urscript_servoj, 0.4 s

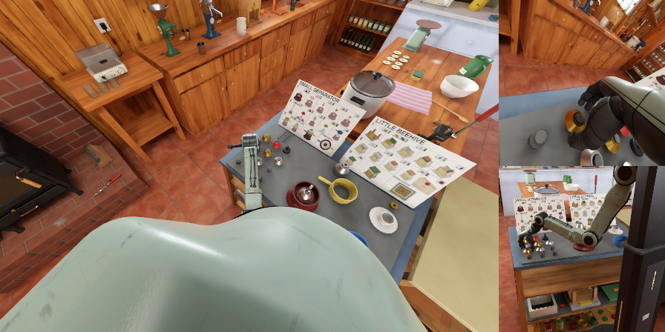R joints -33 18 88 -5 -69 7, 604 339 51, 0 0 -100, 90 43 0, 66, tips 19 14 149, 31 99 150, 8 99 150, -13 48 79. Torso joints 697. Base. Camera 89 34 852, 45 26 -85, 50 -87 0
servoj([-0.5676, 0.3131, 1.5295, -0.0789, -1.2041, 0.1220])
rq_move(109)
set_thumb([0.019, 0.014, 0.149])
set_index([0.031, 0.099, 0.150])
set_middle([0.008, 0.099, 0.150])
set_ring([-0.013, 0.048, 0.079])
set_torso([0.697])
set_base([0.000, 0.000, 0.0000])

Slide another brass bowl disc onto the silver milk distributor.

servoj([-0.5666, 0.3064, 1.4847, -0.0805, -1.1503, 0.1259])
rq_move(122)
set_thumb([0.020, 0.015, 0.149])
set_index([0.031, 0.098, 0.150])
set_middle([0.008, 0.097, 0.150])
set_ring([-0.013, 0.049, 0.079])
set_base([0.000, 0.000, -0.0001])
